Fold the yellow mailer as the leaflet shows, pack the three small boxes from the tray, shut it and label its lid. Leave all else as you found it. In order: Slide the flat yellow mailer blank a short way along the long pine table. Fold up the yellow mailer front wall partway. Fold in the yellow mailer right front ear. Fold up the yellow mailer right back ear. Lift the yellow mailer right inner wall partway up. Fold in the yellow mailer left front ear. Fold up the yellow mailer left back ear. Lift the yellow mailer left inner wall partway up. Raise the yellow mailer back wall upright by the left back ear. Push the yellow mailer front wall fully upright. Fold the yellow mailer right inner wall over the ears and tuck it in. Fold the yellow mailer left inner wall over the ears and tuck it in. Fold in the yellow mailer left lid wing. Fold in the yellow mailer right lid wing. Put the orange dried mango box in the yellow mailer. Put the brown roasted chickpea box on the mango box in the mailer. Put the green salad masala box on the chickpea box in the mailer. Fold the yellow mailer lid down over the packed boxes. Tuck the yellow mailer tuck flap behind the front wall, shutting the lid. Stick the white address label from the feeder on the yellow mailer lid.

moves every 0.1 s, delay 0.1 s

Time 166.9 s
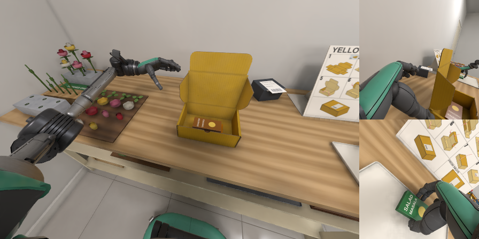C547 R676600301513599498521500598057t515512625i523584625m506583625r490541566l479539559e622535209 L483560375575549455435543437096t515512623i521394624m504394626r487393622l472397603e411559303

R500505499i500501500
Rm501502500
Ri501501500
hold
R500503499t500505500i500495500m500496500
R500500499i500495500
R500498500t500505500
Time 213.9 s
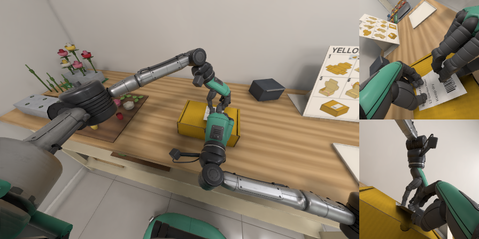C547 R525579331527553580517415550022t514528624i524564626m506565625r490540566l479539559e591578255 L532585350500600501401500516020t515471624i521436625m504435625r487435622l472433609e438545315

R493500477492500503500t501501500e493511493
R490502470488500504500e487521485
R490507468485500505500e481528477 Li500491502
R493522479485500505500e482529469
R498537493486501504500e489520473 Li500490502
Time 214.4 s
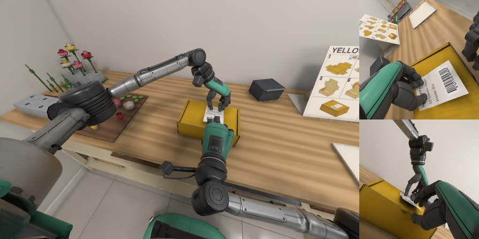C547 R520581316522569569522428566020t515529624i524564626m506565625r490540566l479539559e586586249 L532585350500600501401500516020t515471624i521437625m504435625r487435622l472433609e438545315

R502537504490501503500e497509484
R504526510494500503500
R503514508
R502505504
R502502503499500500500m500503501 Li501490502
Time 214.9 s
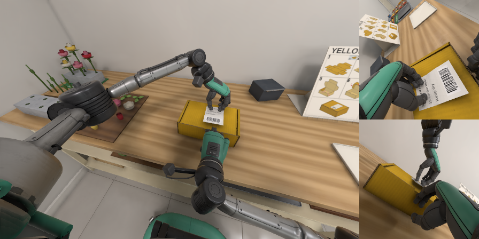C547 R521594317519578559526438574019t515529624i524564626m506562624r490540566l479539559e584592241 L532585350500600501401500515021t516472624i521436625m504435625r487435622l472433609e438545315

Rm500504501 Lt500501501m501497502
Rm500504502
Rm500505502 L499510500499500502500i501490502m501498502
L500509501t499501500
Rm500506502 L500508500t499501500
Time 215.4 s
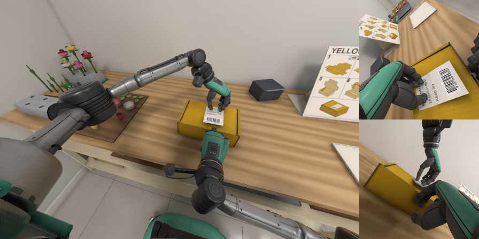C547 R521595317519578559526438574019t515529624i524564626m506562625r490540566l479539559e584592241 L532585350500600501401500515022t516471625i521434626m505435626r487435622l472433609e438545315

L497508494m500498501
Rm500506502 L494509485i500492501
Rm500507502 L493509480t500499500m499498501
L492509478i500497500
Rm500507502 L492510478i501499500m499500500
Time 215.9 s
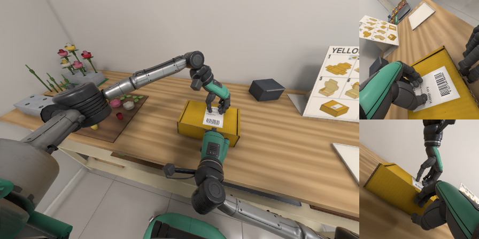C547 R521595317519578559525438574020t515529624i524564626m506563625r490540566l479539559e584592241 L531585345501600501401501515026t515472625i520429626m504434626r487435622l472433609e434546314

Rm500508502 L492510478i501502500
L492509479i501503500
L492509478i502504500
Rm500508502 L491509479i501504500m501499500e486500497
L492509480i501504500
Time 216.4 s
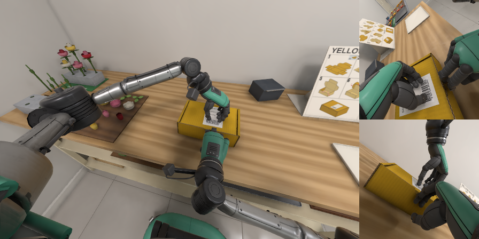C547 R521595317519578559525438574020t515529624i524564626m506563625r490540566l479539559e584592241 L527585334501600501401501515023t514471625i521432626m503435626r487435622l472433609e426547313

Rm500508502 L494509486t501501499
Rm500508502 Li501502500
Lm500500501
Rm500509502 Lm500500501
hold
R501500503t500499500i500501499m500510501 Lt500502501i500496501m500497501r500497500l500497500
R499499496501500499500t500495500i500506500m500515501 Lt500508501i500489501m500490501r500492500l500491500
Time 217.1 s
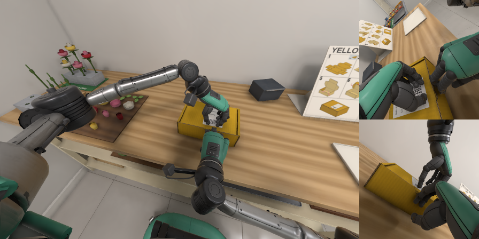C547 R520595317519578559525438574020t515529624i524564626m506564625r490540566l479539559e584592241 L526585330500600501401500515021t515472624i522437625m504435625r487435622l472433609e423547312

R496498487502500499500m500515501 L498507500t500513500i500481500m500485500r500487500l500487500
R494498480503500499500i500504500m500513501 L496491502499500501500t500520500i500473499m500477499r500485500l501486500
R493499478503500499500m500499500e495507489 L492470504500499500500t500522500i500470499m500477500r500487500l501489500
R492498477503500499500m500493499e492510483 L479462511500496498500t500512500i499484499m500486500
R492498476503500499500m500491499e492509483 L462471518500493496500t500503500i499501501m500499501l500497500
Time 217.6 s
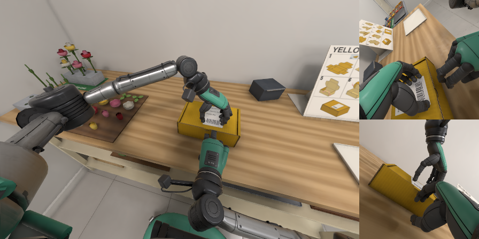C547 R518594310521576562524435572035t515524624i524570625m506579626r490540566l479539559e582593237 L524580330500600500401500515062t515490624i522412625m504414625r487418622l473417610e422545312

R494499483 L451482523500492494500t500498500i500508501m500504501l500497500
Rm500497500 L448486525500491494500t500497500m500505500
R499500500 L449488525499491494500
L450488525499492494500t500499500m500501500e465495478
L450488525499492494500e469493478
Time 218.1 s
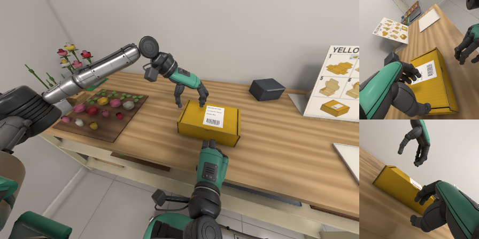C547 R516593303521574564524433570031t515524624i524570625m506570625r490540566l479539559e580596233 L502569341510600501400510500063t515492624i521414625m504414625r487415622l473412609e403542303

L451487524500492495500
L466491517500494496500
L485497507
hold
hold
